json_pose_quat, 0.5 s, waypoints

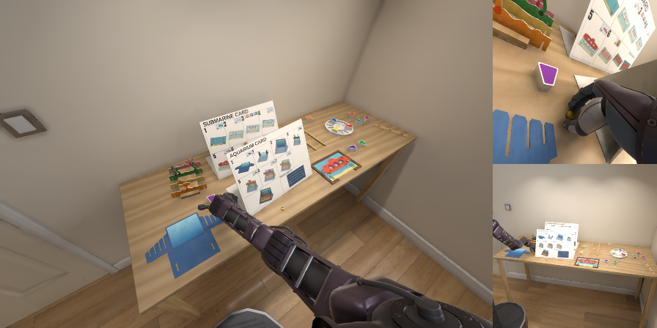R 564 -20 12, 1 1 -100, 93 -38 0, 22, tips 13 22 104, 20 57 105, 6 57 105, -8 34 55, -18 33 50. Base. Camera 130 -18 725, 68 -14 -72, -21 -98 0
{"arm": {"position": [0.564, -0.020, 0.012], "rotation": [0.002, -0.829, -0.559, -0.007], "gripper": 0.022, "thumb": [0.013, 0.022, 0.104], "index": [0.020, 0.057, 0.105], "middle": [0.006, 0.057, 0.105], "ring": [-0.008, 0.034, 0.055], "little": [-0.018, 0.033, 0.050]}, "base": [0.000, 0.000, 0.000]}

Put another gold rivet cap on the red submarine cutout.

{"arm": {"position": [0.564, -0.020, 0.011], "gripper": 0.013, "thumb": [0.013, 0.027, 0.104], "index": [0.020, 0.053, 0.105], "middle": [0.006, 0.053, 0.105], "little": [-0.017, 0.033, 0.051]}}
